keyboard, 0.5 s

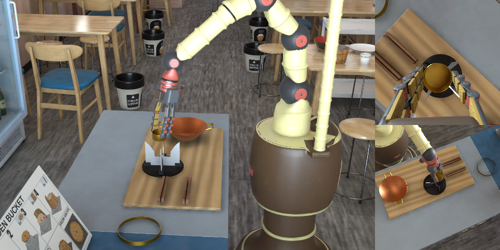R -108 862 1827, -20 97 -17, -65 0 76, 58. Camera 1052, 0 42 91, 100 0 0

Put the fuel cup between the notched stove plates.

> d9 f11 w16 q2 x9
